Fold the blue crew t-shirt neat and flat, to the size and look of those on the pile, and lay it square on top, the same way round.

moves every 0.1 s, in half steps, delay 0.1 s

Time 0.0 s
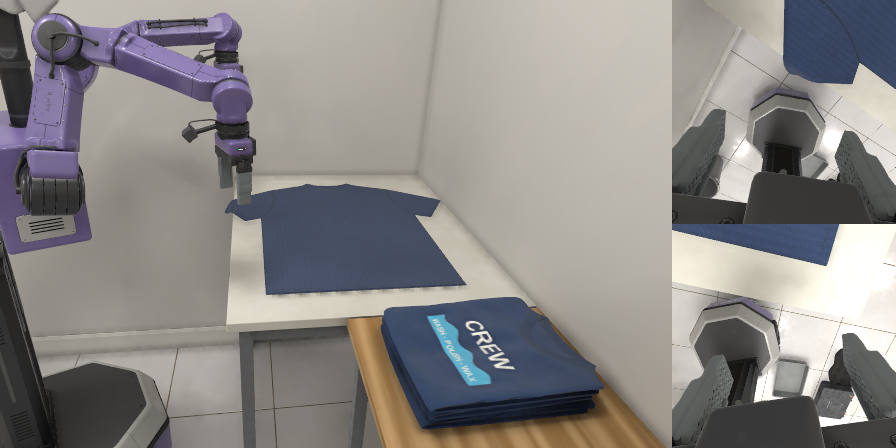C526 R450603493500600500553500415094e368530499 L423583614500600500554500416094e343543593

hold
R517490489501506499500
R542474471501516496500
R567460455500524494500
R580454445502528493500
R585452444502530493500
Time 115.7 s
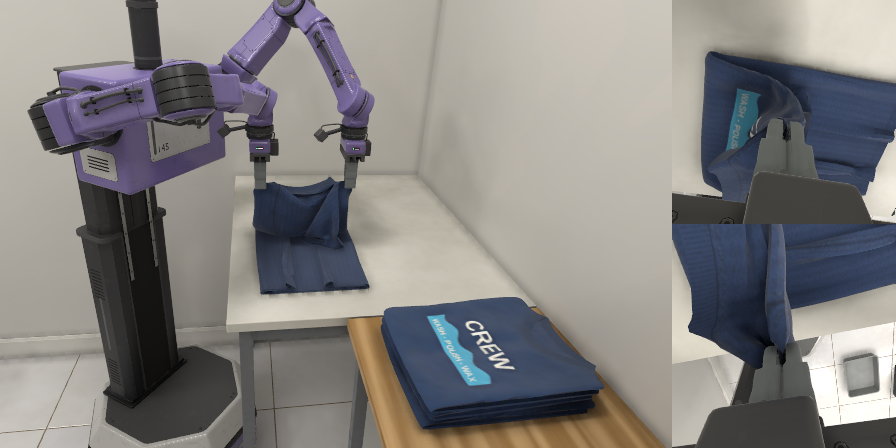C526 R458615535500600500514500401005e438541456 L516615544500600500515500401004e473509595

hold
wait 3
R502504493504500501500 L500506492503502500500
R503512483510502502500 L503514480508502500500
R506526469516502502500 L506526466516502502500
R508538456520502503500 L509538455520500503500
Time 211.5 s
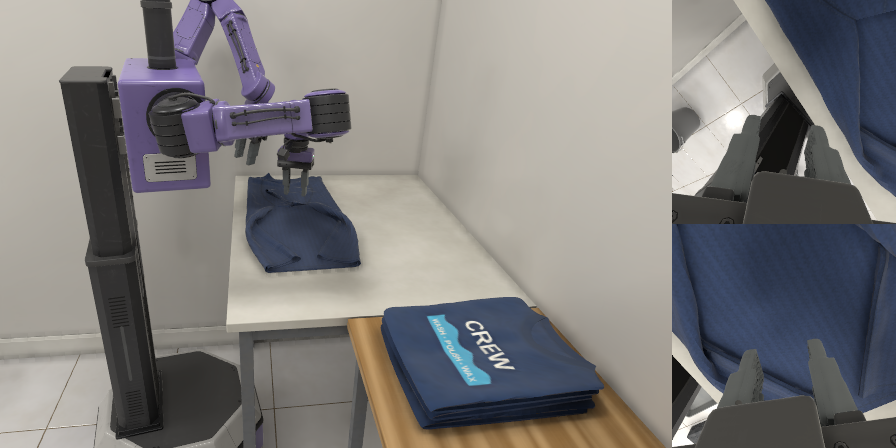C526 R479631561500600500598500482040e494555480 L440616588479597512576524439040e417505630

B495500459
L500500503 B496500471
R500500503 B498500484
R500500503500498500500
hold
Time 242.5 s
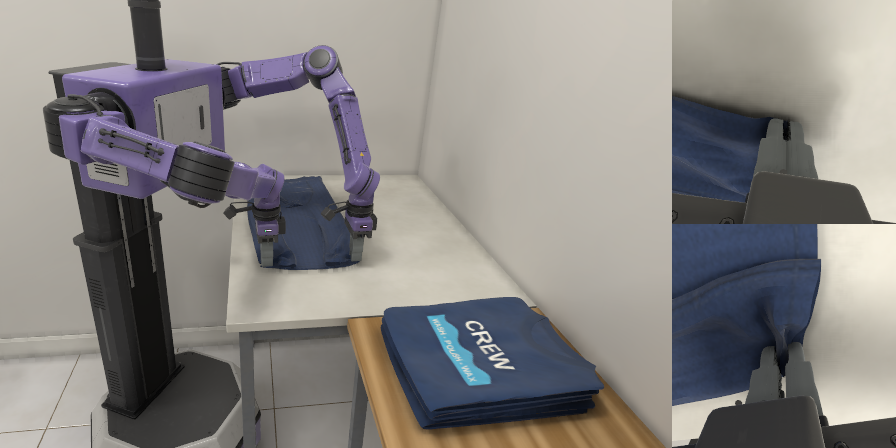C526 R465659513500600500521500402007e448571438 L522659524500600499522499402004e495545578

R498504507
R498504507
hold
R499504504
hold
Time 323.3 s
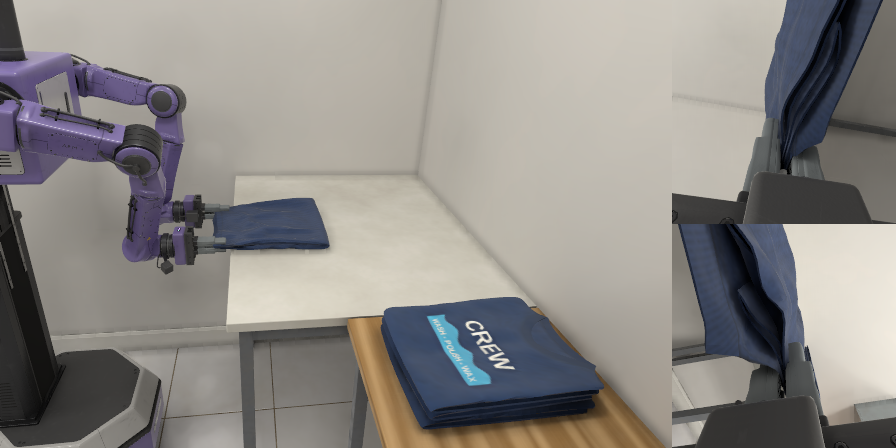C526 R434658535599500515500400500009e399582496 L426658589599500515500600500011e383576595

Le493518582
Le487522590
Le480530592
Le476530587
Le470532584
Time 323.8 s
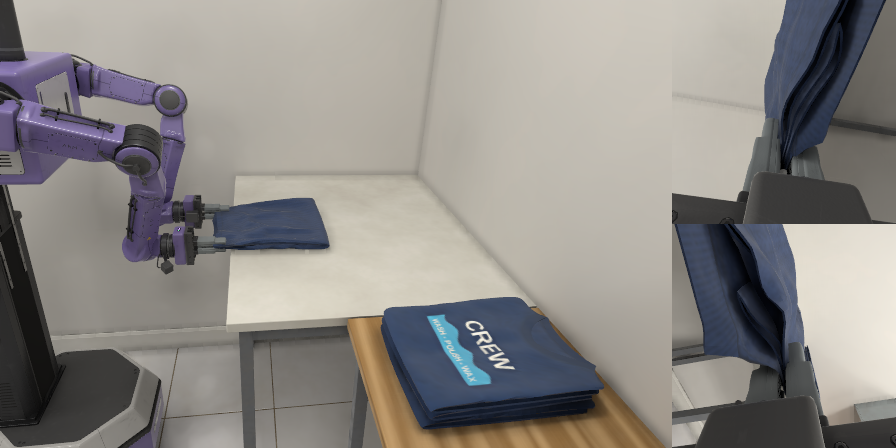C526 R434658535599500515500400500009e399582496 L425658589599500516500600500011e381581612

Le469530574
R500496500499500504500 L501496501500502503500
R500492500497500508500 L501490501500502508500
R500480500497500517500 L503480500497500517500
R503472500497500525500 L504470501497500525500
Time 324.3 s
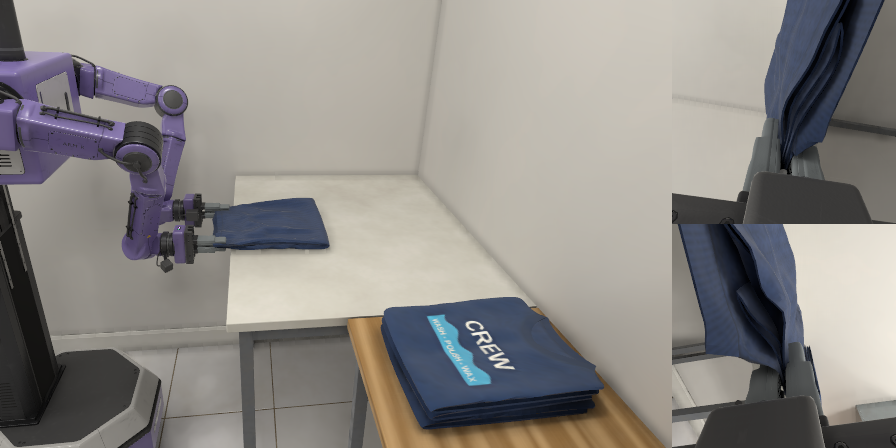C526 R434657535599504515504400501009e399579497 L426657589599504515496600499011e378581621

R506460500495500535500 L507460502495500535500
R510450502494500542500 L510450502494500542500
R513440502492502547500 L513440502493500548500
R516432502492502549500 L516432502493498548500
R520422503492500549500 L520422503493500548500
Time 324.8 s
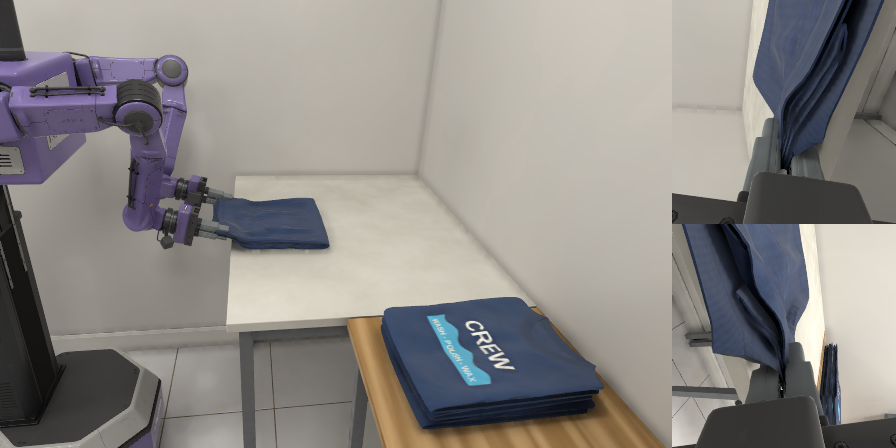C526 R436647535594533514532405505009e400553495 L428647590593533514468595495011e379554621

R523414503493500548500 L523416503493500548500
R525410503493500548500e460362430 L524410505492500549500
R527406505493500548500e452376427 L525406503493500551500
R527404505493500551500e443388432 L525402503493500551500
R527402508495500549500e439400448 L527402502492500549500
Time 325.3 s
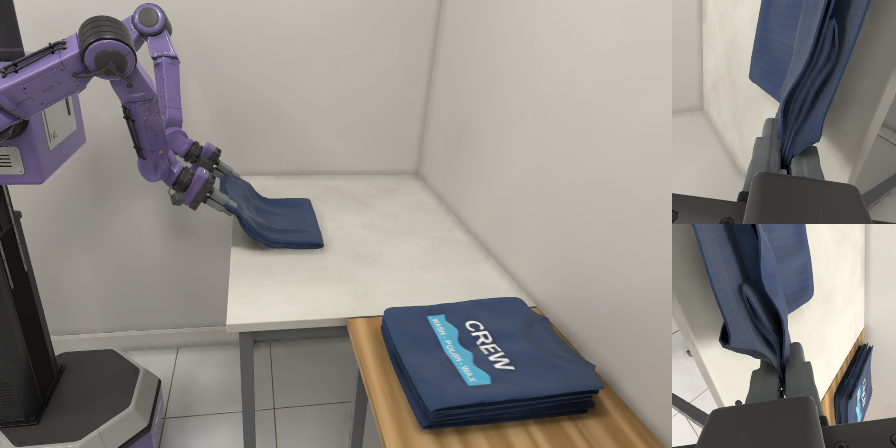C526 R442628535577563510562422510009e392525483 L433628591577563513438578491011e366521619

R521414507495498541500 L523414500492500541500
R515432507498498530500 L517434498492500530500
R511450506498498521500 L511450497495500521500
R511460503498500518500 L511458500497500517500
R513460502497500517500 L513458502498500516500e470472432
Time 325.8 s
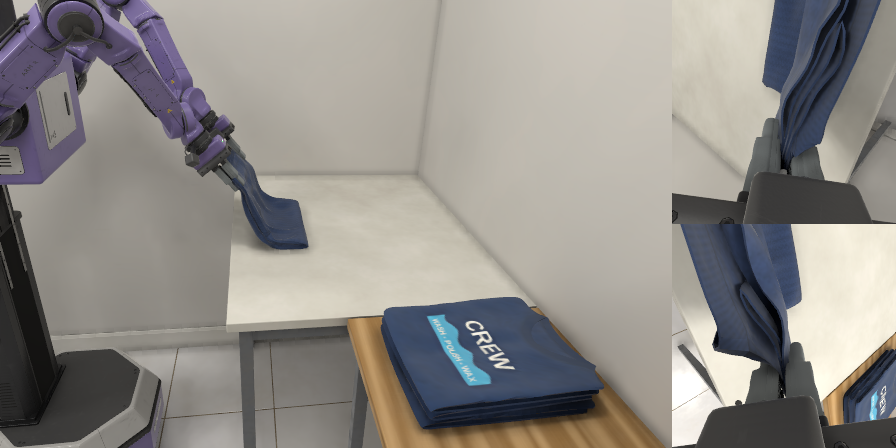C526 R445614537561578509578438511009e384513477 L437615591561579510422561488011e354505602

R511452500495500521500 L517448500497500517500e481490529
R514436500495500527500 L518434499495500524500e489512619
R515420505495500532500 L514424503494500534500
R515410507495500535500 L511414506494500539500
R513404504495500535500 L510406504494502539500
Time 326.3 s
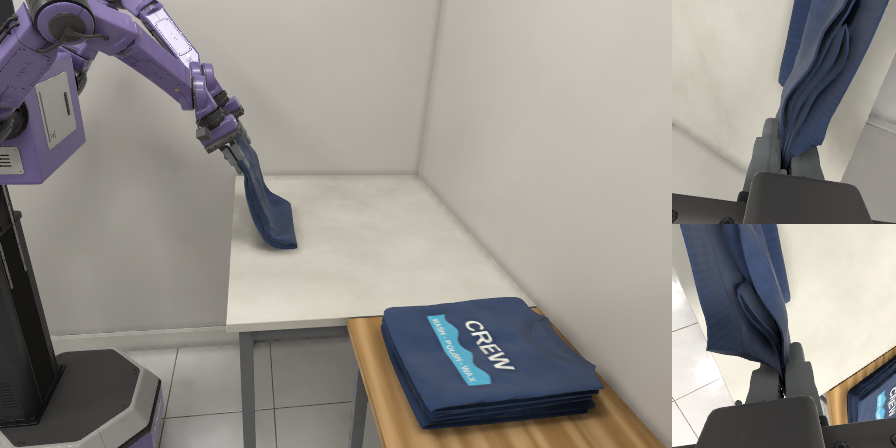C526 R449601537546589507588454513009e384514469 L441601592546588508413547486011e351506617

R510402499495498535500 L509400497494502537500
R507404499495498532500e511512500 L504402496494502534500
R504410501495498530500 L503406497495500530500
R503416503497500525500 L503414500495500527500
R500422503497500523500 L501422501497500523500
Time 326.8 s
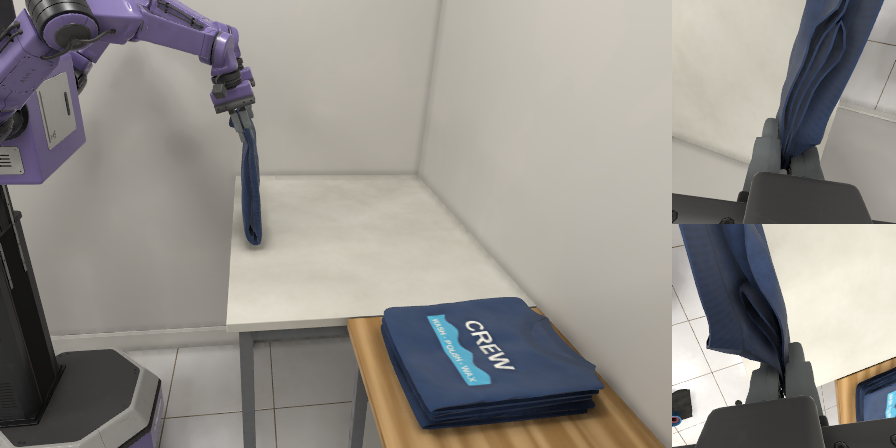C526 R450581537525597504596475515009e386515469 L442581592525597504404525486011e353509621

R500426500497500520500 L500428500497500520500
R499432499497500517500 L499434499498500516500
R499442499497500514500 L499442499498500513500
R500454500498500510500 L500454500498500510500
R500468500498500507500 L500468500498500507500
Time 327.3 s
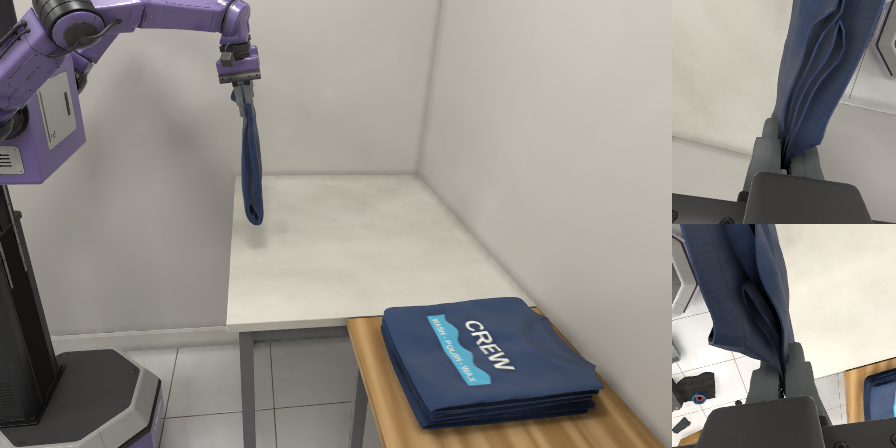C526 R450568537514599502598486515009e386515475 L442568592514599502402514485011e355510618

R500482500 L500482500
hold
L499496499
hold
hold
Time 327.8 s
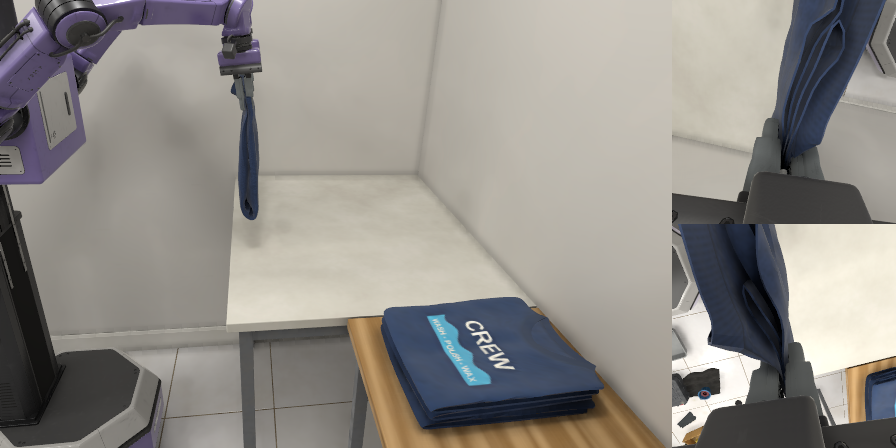C526 R450566537512599502598488515009e386515476 L442565592512599502402512485011e356510617

hold
hold
hold
hold
hold
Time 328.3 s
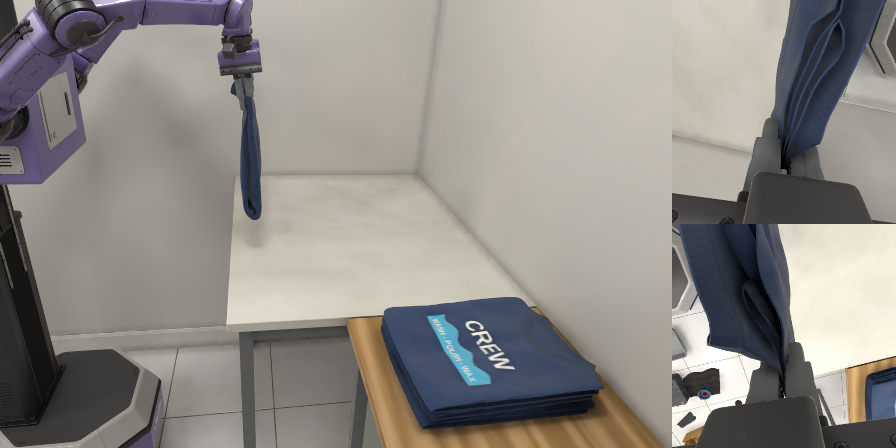C526 R450566537512599502598488515009e386515476 L442565592512599502402513485011e356510617

hold
hold
hold
hold
hold
hold
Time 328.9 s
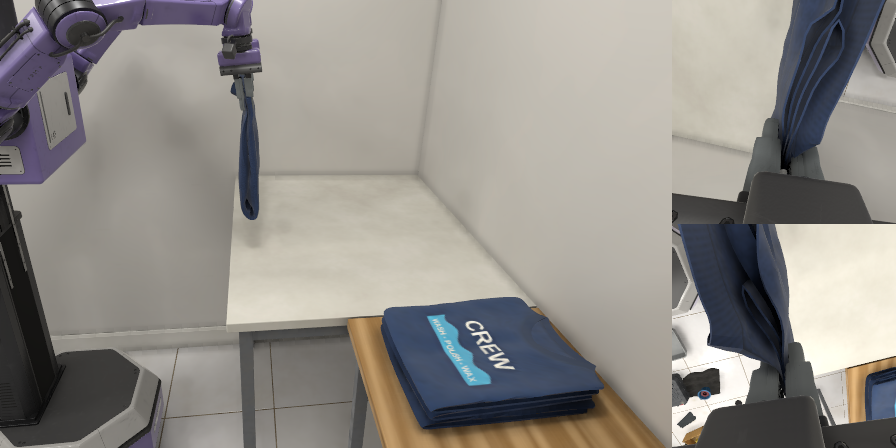C526 R450566537512599502598488515009e386515476 L442565592512599502402513485011e356510617

hold
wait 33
R497498500 L497500500
R493498498 L494500500
R487498498 L487498501
R480498500 L482498501
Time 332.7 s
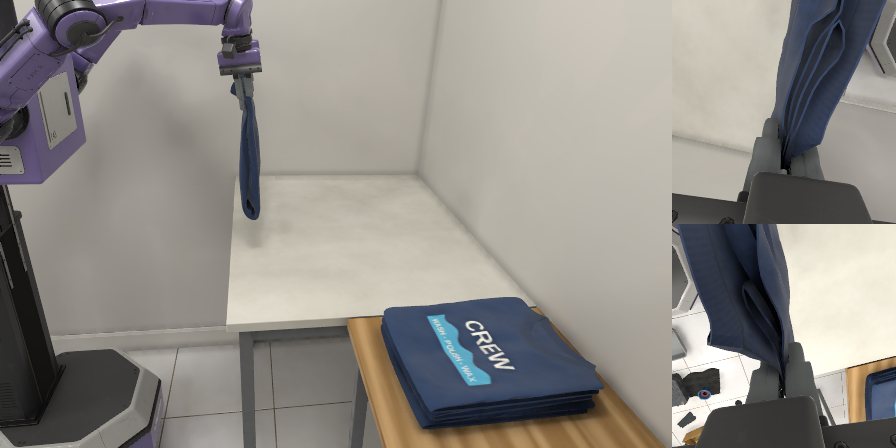C526 R450566537512599502598488515009e385514475 L442566592512599502402512485011e355509617

R470498498500502503500 L472498499500502503500e483494517
R460498499 L463498499
R446498499e482484473 L449496499
R435498499500502503500 L438496499500502503500
R419496497500504503500 L424496499
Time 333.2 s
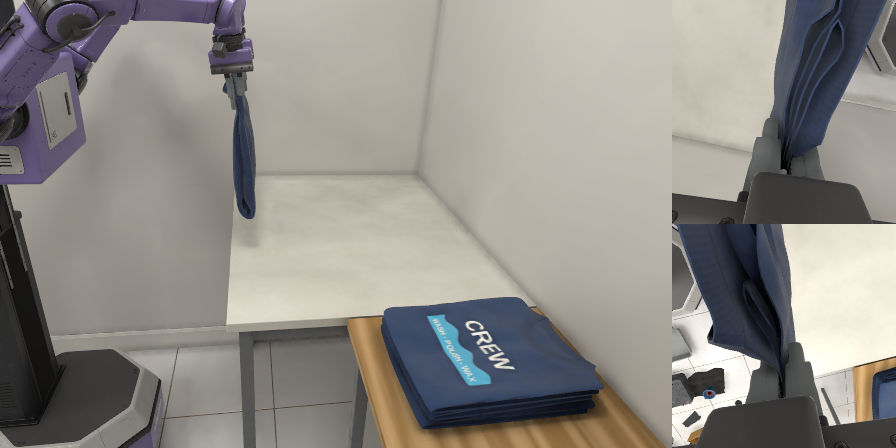C526 R443565537511599502598488514009e382511471 L435565592512599502402512486011e349507621

R408494497 L415496498500504503500
R397494497500504503500 L405496500499504504500
R391496496499504504500 L400496499e427486540
R388496496 L395496498500504506500e431500552
R390496498499504504500 L395496498e439516564
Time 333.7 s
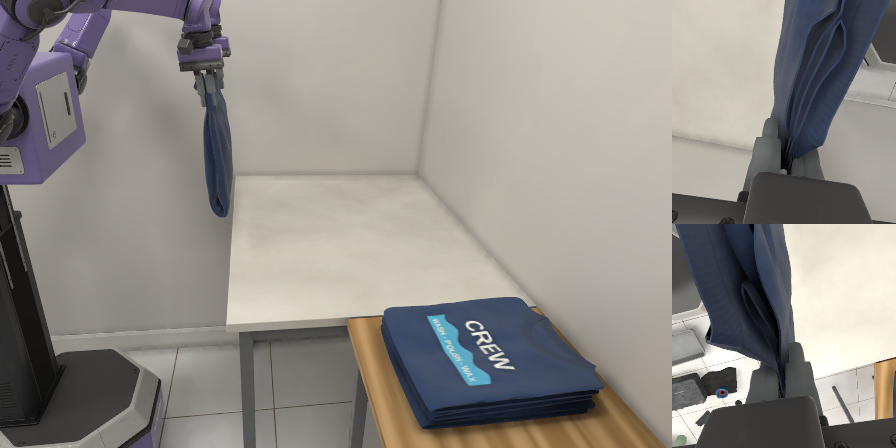C526 R423565537510599501599489511009e372504464 L417565591511599501401511488011e335503629

R393496498500504506500 L398496498500504506500e449528571
R398498498e469488468 L404496498e456536570
R408498497500502506500e485498467 L414498500500504506500e465536562
R419498497499502504500e498508469 L424498499e471536553
R434496497e505510476 L438498499e481534543
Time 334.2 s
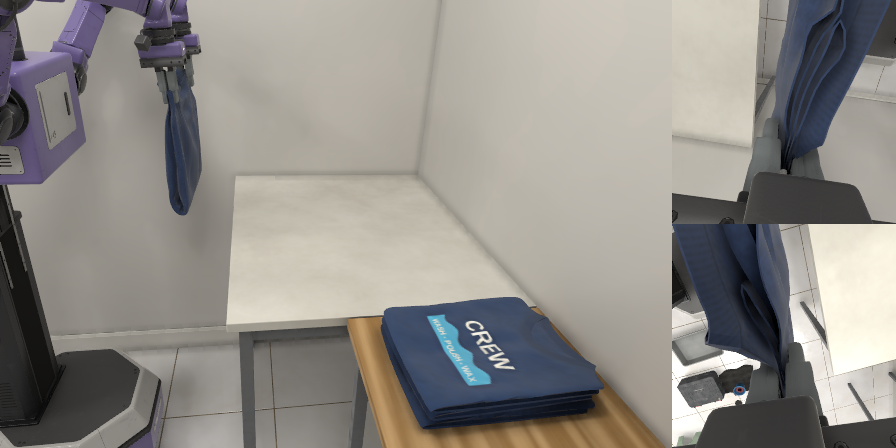C526 R402564536508600501599491510009e366502457 L397564591509600501401509491011e325510643

R445498498500502503500e502506482 L449498499500502503500e487532538
R503500503500500500500e500500500 L500500503500500500500
hold
hold
hold
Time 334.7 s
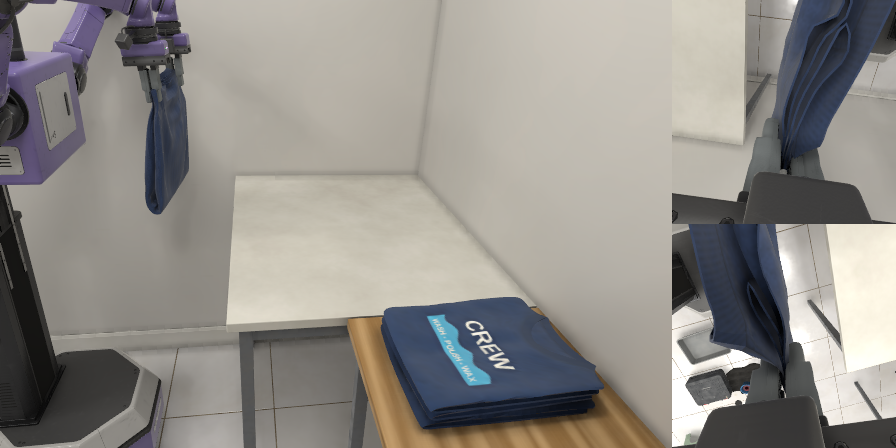C526 R398564536508600501599492509009e366502456 L393564591508600501401508491011e324511644

L499500501
hold
hold
hold
hold
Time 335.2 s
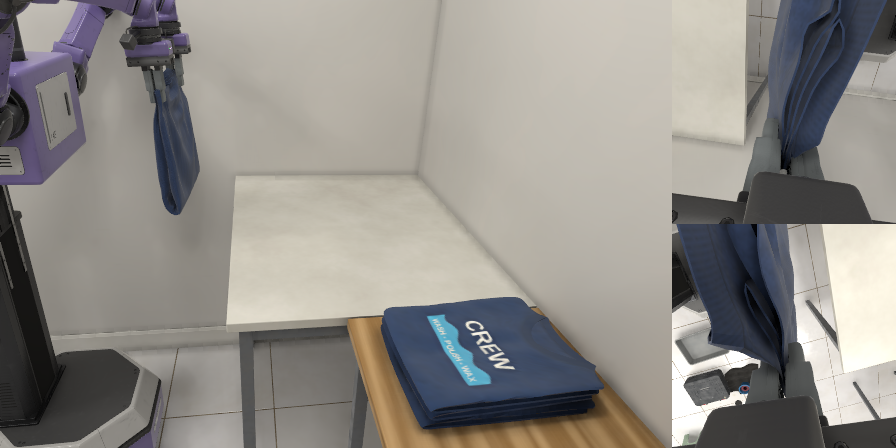C526 R398564536508600501599492509009e366502457 L393564591508600501401508491011e324511644

hold
hold
hold
hold
hold
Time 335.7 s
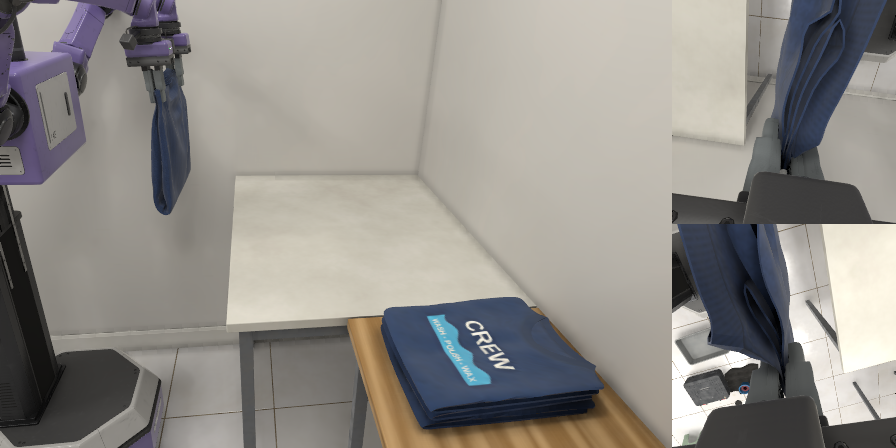C526 R398564536508600501599492509009e366502457 L393564591508600501401508491011e324511644

hold
hold
hold
hold
hold
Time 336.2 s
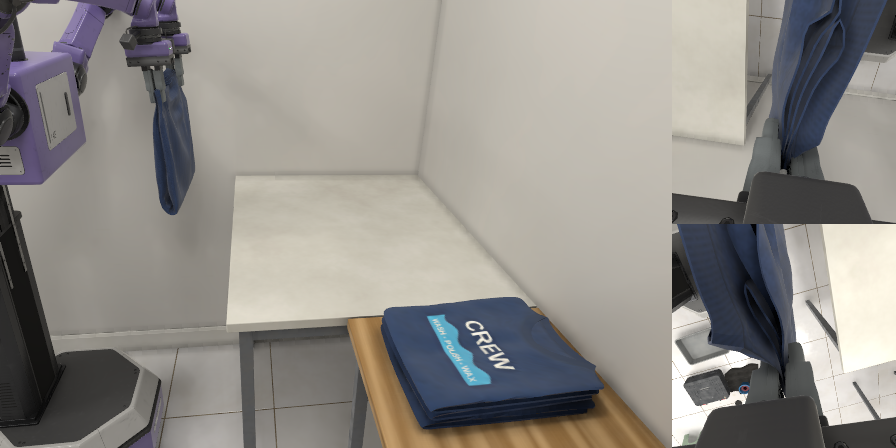C526 R398564536508600501599492509009e366502457 L393564591508600501401508491011e324511644

hold
hold
hold
hold
hold
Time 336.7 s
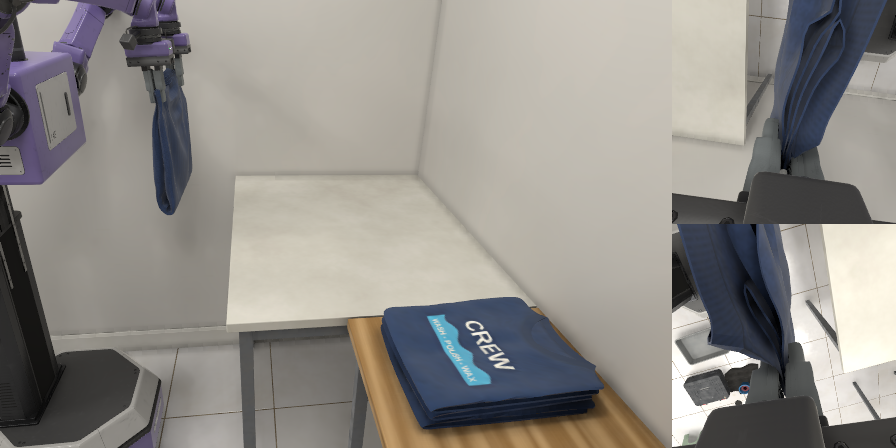C526 R398564536508600501599492509009e366502457 L393564591508600501401508491011e324511644

hold
hold
hold
R501498496 L500500497
R503498489 L504500493500500503500e514502500
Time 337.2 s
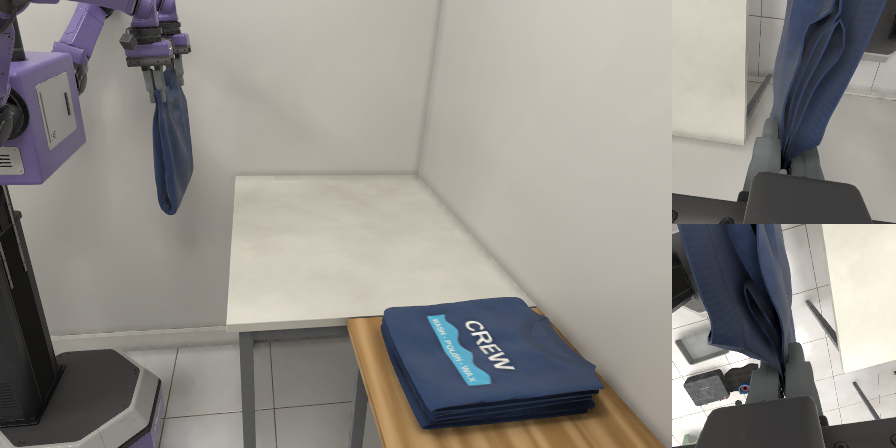C526 R398564536508600501599492509009e366502456 L393564591508600501401508491011e324511644

R507498482 L507498485e523504498
R510498476 L512498478e528504495
R513498471 L513498471e528500492
R513498471e508514473 L515498469e528500489
R512498472e513518473 L512498472e527500491
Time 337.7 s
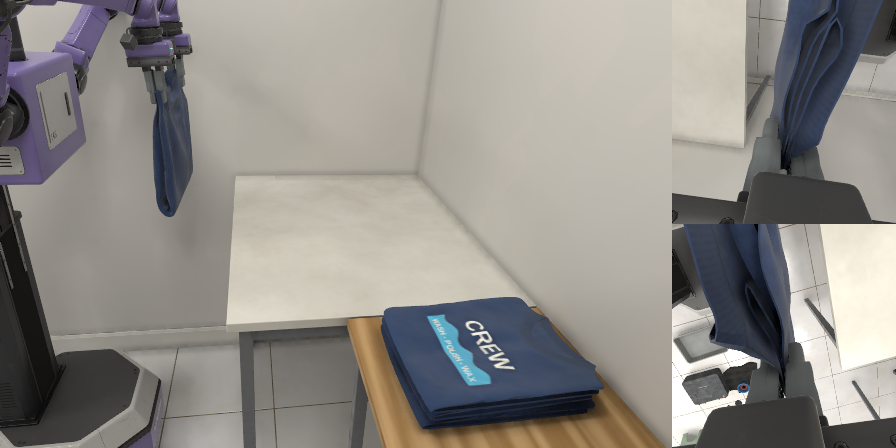C526 R400564531508600501599492509009e366504452 L395564586507600501401507491011e330511643

R509498478e516520476 L509498478499500499500e523504495
L506498486
R503500494
hold
hold
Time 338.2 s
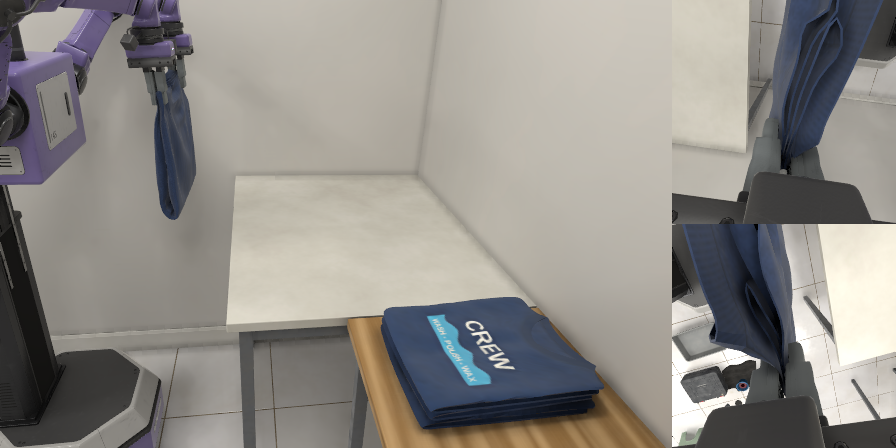C526 R402564528508600501599492509009e368506449 L397564583508600501401508491011e333511642

hold
hold
hold
hold
hold
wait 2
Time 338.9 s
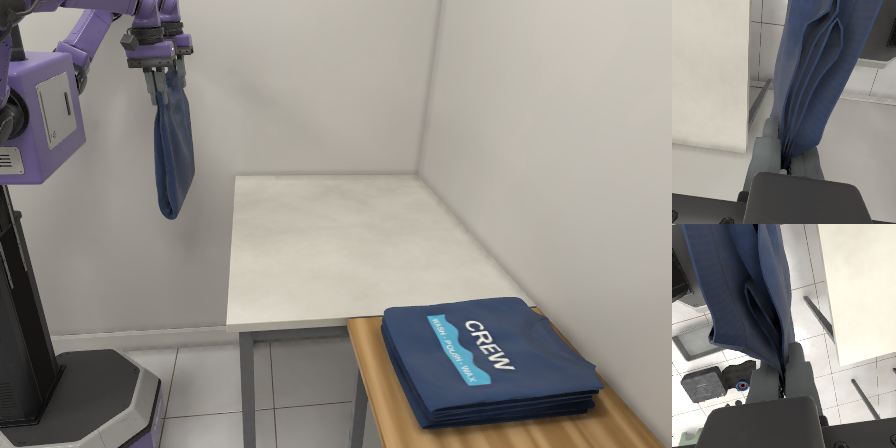C526 R402564528508600501599492509009e368506449 L397564583508600501401508491011e333511642

hold
B502500496
B504500490
B508500481
R503500497 B511500474
L503500497 B514500466
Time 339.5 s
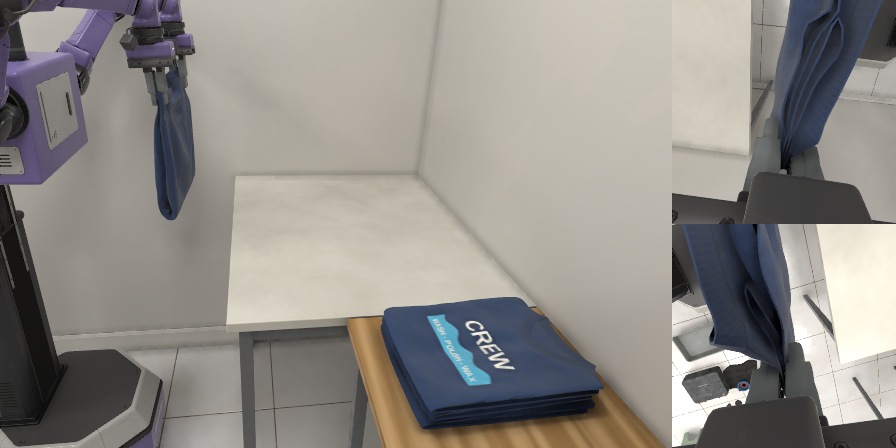C526 R403563526508600500599492506009e367506447 L400564581508600500400508494011e340511641

B516499459
B519499453
R500500497500502500500 B522499447
R500500497 L501500499 B525499442
B527498435
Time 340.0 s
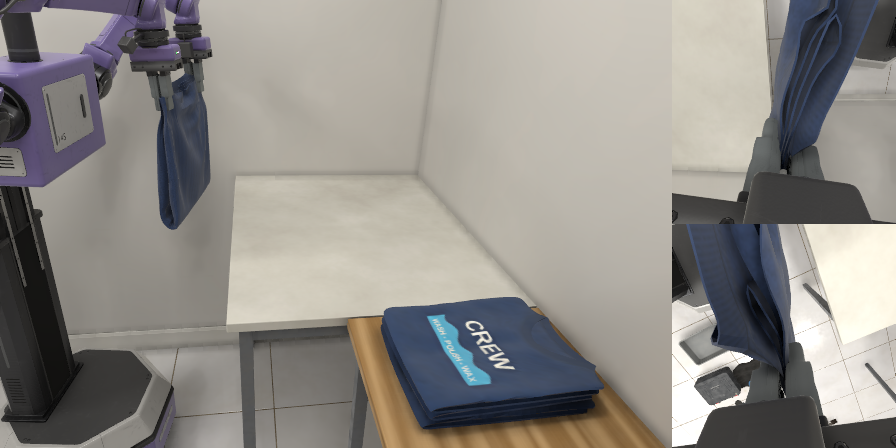C526 R410563511508600499599492490009e362506438 L416564566508600499401508510011e368511634

L503500497 B529498430
B531498425
B533497422
B535497417
B536497415
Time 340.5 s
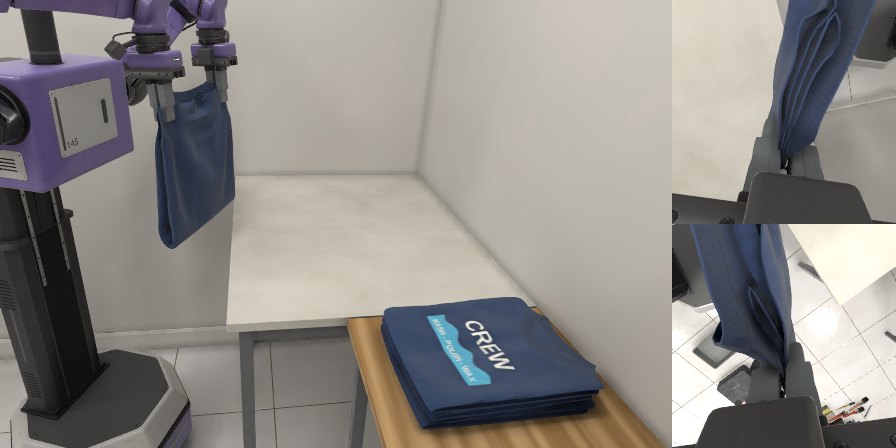C526 R417563485508600497593492465009e351506427 L436564537507600497407508535011e408511615

L500500497500502500500 B537497414
B538497412
B538496410
B538496409
B538496410
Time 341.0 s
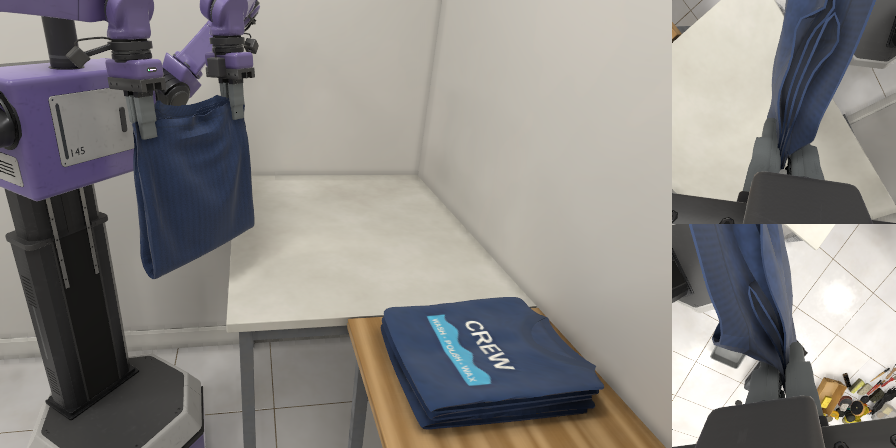C526 R416564453506600495578492438009e335506418 L451564496506600495422508562011e448511578

B539496413
B538496413
B537497415
B536497418
B535497420
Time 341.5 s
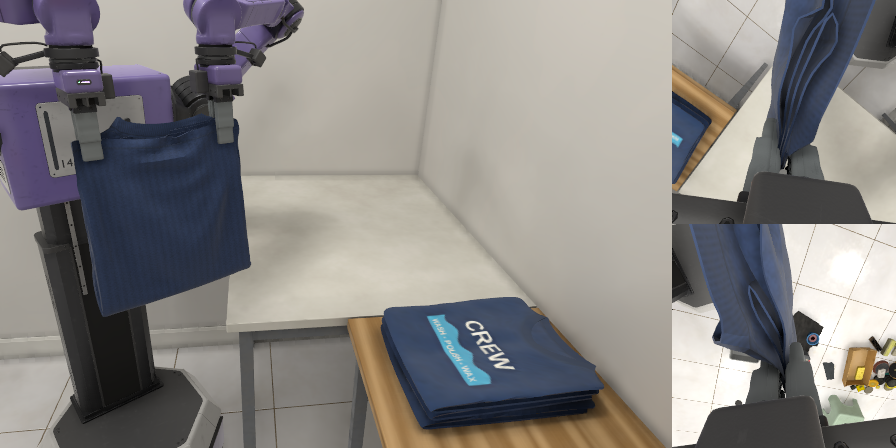C526 R406564422504600493555492417009e318506414 L452564453504600494445508583011e474511532

B533497421
B531497427
L499498501 B530497432
B528497437
B525498442
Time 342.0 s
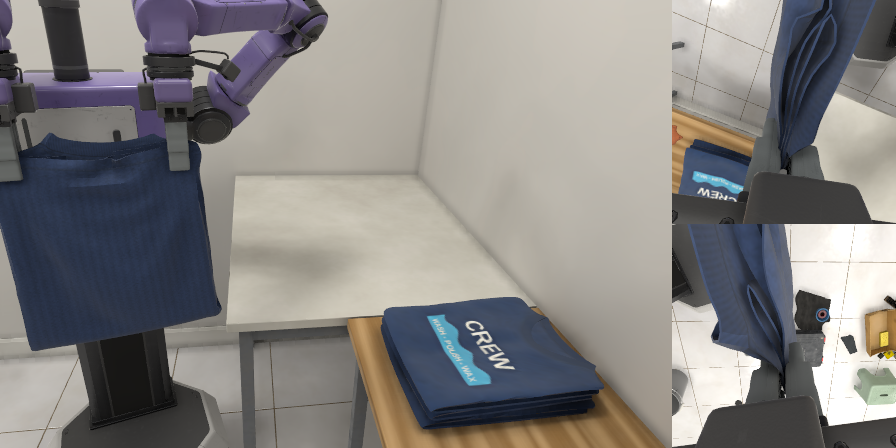C526 R389564400503600492531492405009e303506415 L441564417502600493469508595011e484511488

B522498449
B520498454
B518498459
L500498503 B515498466
B511499473
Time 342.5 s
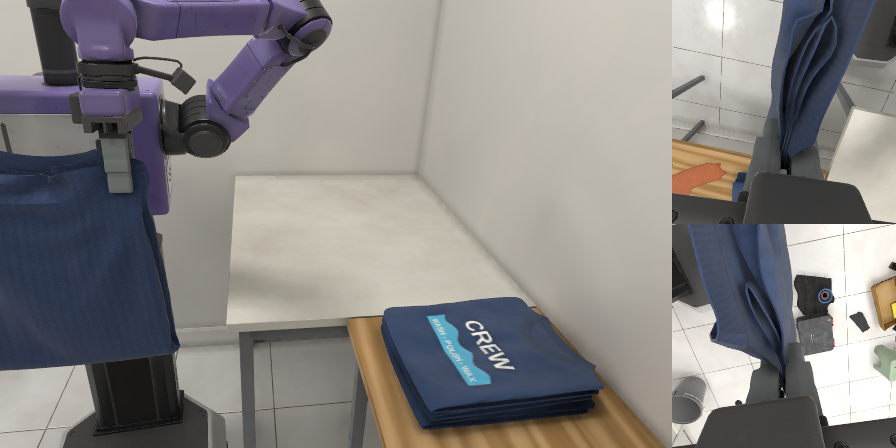C526 R375564388501600492514492401009e294506417 L430564396501600492486508599011e485511461

R501498501 L503498503500500500500 B508499479
B505499486
L503498506 B503499492
R503500503 B509499497
R501500501 B523499498
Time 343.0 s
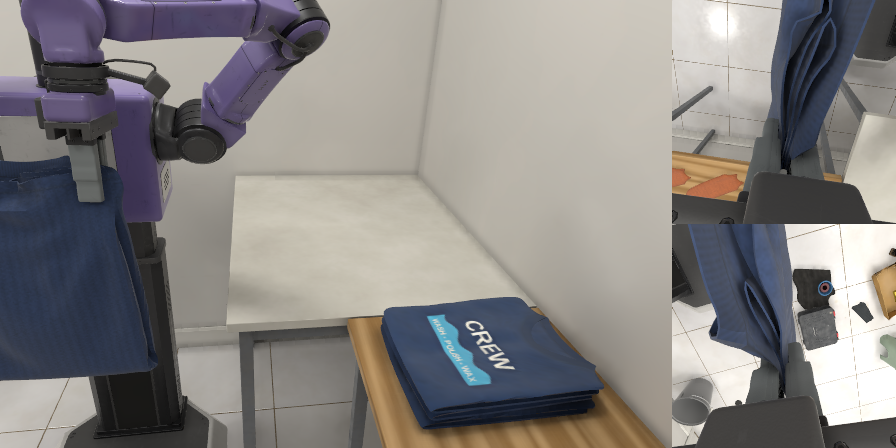C526 R371563385501600492509492401009e292506418 L426564390501600492491508599011e484511453

B539499501
B549499507
B552500508
B547500509
B533500509
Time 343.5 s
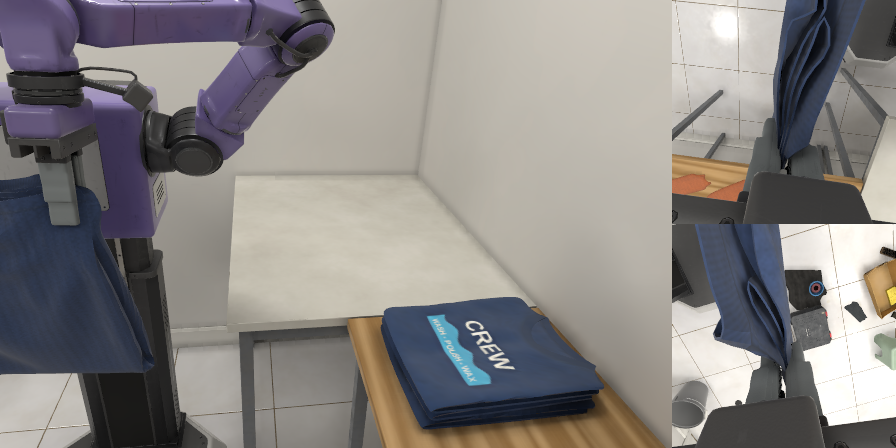C526 R373564363501600493507492401009e294506396 L428564367500600493493507599011e487511429

B515500508
hold
hold
hold
hold
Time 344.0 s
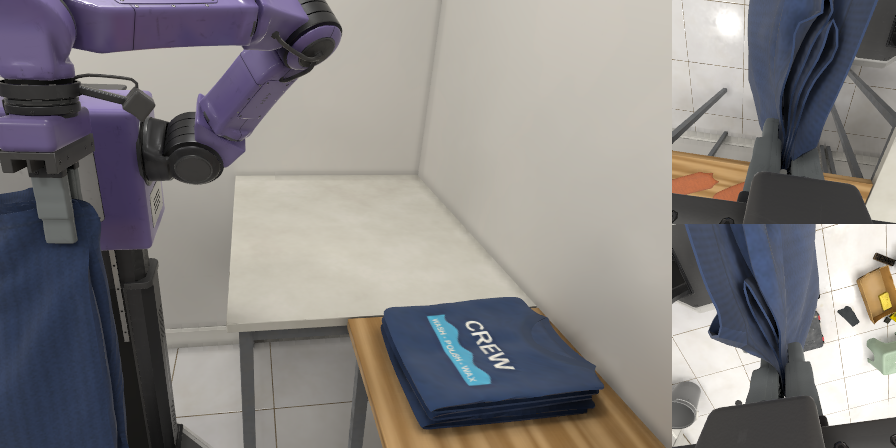C526 R376563359501600491509491401009e296506391 L431563364501600492491508599011e489511428

hold
hold
hold
hold
hold
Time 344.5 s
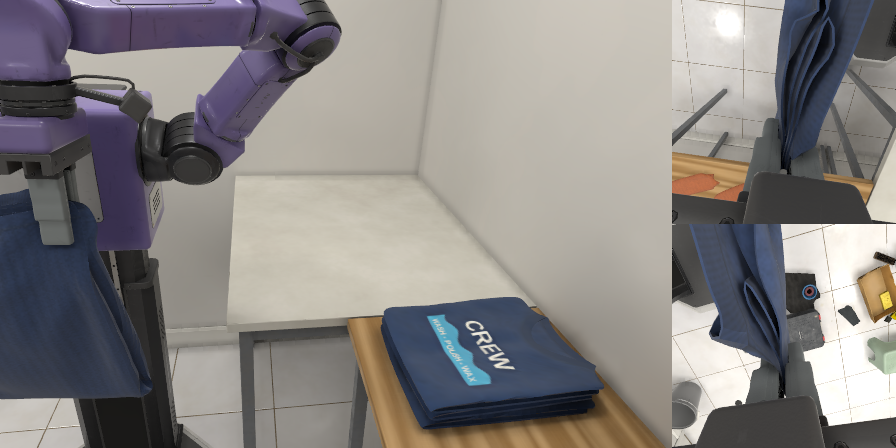C526 R375564358501600492509492401009e296506391 L430564363501600492491508599011e488511427

hold
hold
hold
hold
hold
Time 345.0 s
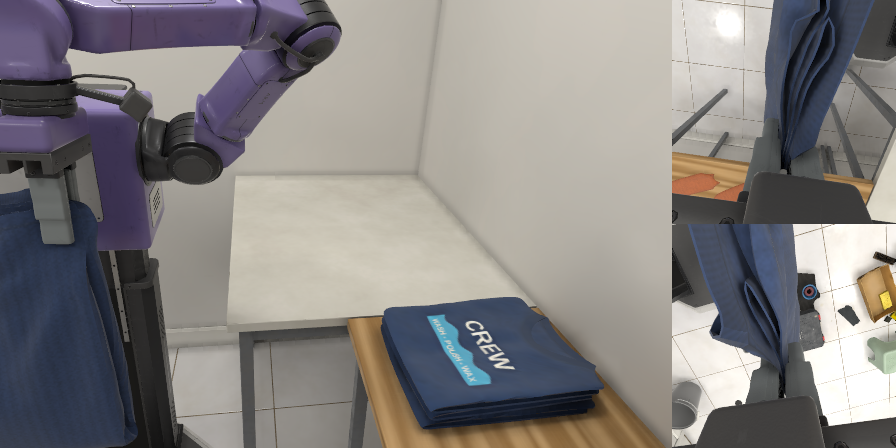C526 R375564358501600492509492401009e296506391 L430564363501600492491508599011e488511427

hold
hold
hold
hold
hold
